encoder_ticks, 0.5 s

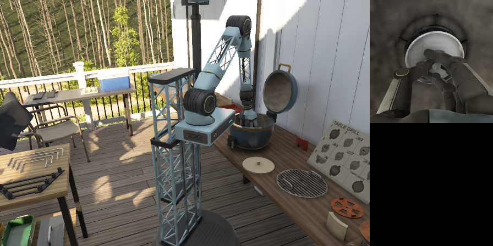R joints -78 40 3 127 -34 15 121, 180 489 94, 11 -1 -99, 98 -15 12, 10, tips 0 -7 174, 30 -8 172, 0 27 178, -30 -9 172. Torso joints 615. Base. Camera 690 -1177 894, -49 78 -38, 86 51 -5
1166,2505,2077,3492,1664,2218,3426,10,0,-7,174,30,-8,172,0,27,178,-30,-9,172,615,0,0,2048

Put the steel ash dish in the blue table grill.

1141,2544,2048,3483,1657,2182,3434,0,0,-1,171,30,-8,172,0,13,174,-30,-9,172,615,0,0,2048
